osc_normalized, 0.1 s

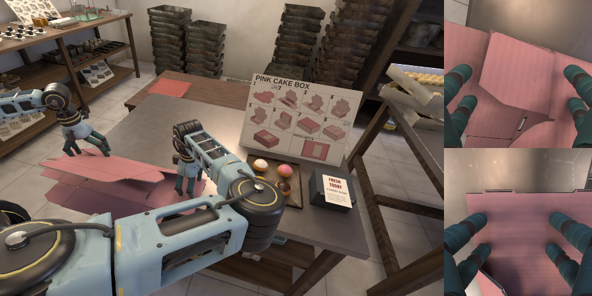R 475 -236 867, 1 0 -100, -100 -1 -1, 60, tips 19 -38 131, 19 38 131, -19 38 131, -19 -38 131. L 484 148 887, 2 -14 -99, 33 -93 14, 90, tips 19 53 131, 19 -53 131, -19 -53 131, -19 62 128. Base. Camera 44 -417 1447, 74 14 -66, 26 -96 8

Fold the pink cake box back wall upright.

[0.000, 0.000, 0.000, 0.000, 0.000, 0.000, -0.03, 0.000, 0.000, 0.000, 0.000, 0.000, 0.000, 0.000, 0.000, 0.000, 0.000, 0.000, 0.000, 0.000, 0.000, 0.000, 0.000, 0.000, 0.000, -0.61, 0.000, 0.000, 0.000, 0.000, 0.000, 0.000, 0.000, 0.000, 0.000, 0.000, -0.018, -0.001, 0.000, 0.000, 0.000]
